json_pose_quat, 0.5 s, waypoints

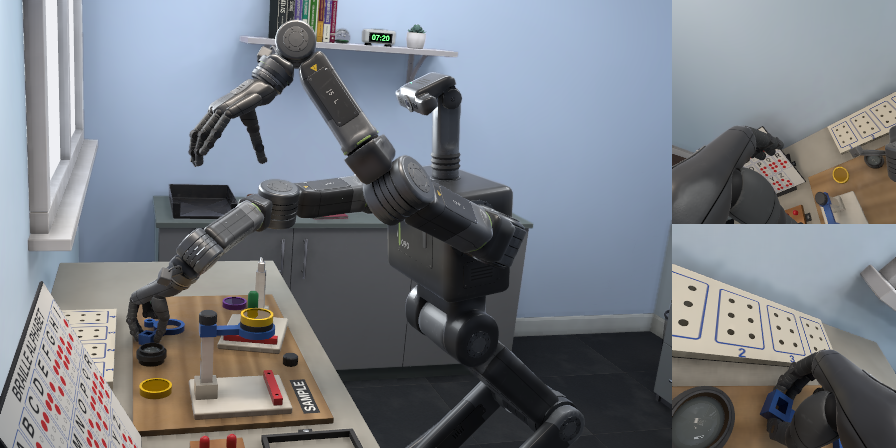R 686 -42 31, 0 -1 -100, 73 -68 0, 23, tips 15 28 124, 24 65 125, 6 66 125, -10 40 63, -21 39 56. L 595 180 443, 0 0 -100, -100 0 0, 96, tips 15 12 123, 21 -106 124, 4 -106 125, -13 -107 122, -28 -104 102. Base. Camera 973 1408 669, -42 -87 -25, -91 41 7
{"right": {"position": [0.686, -0.042, 0.031], "rotation": [0.003, 0.917, 0.399, -0.001], "gripper": 0.023, "thumb": [0.015, 0.028, 0.124], "index": [0.024, 0.065, 0.125], "middle": [0.006, 0.066, 0.125], "ring": [-0.010, 0.040, 0.063], "little": [-0.021, 0.039, 0.056]}, "left": {"position": [0.595, 0.180, 0.443], "rotation": [0.000, 0.708, -0.707, 0.000], "gripper": 0.096, "thumb": [0.015, 0.012, 0.123], "index": [0.021, -0.106, 0.124], "middle": [0.004, -0.106, 0.125], "ring": [-0.013, -0.107, 0.122], "little": [-0.028, -0.104, 0.102]}, "base": [0.000, 0.000, 0.000]}

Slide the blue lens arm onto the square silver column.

{"right": {"position": [0.674, -0.044, 0.064], "rotation": [0.000, 0.847, 0.531, -0.001], "gripper": 0.008, "thumb": [0.017, 0.044, 0.120], "index": [0.023, 0.056, 0.123], "middle": [0.006, 0.059, 0.123], "ring": [-0.010, 0.041, 0.058], "little": [-0.021, 0.040, 0.053]}, "left": {"rotation": [0.001, 0.707, -0.707, -0.001]}, "base": [-0.001, 0.000, 0.000]}
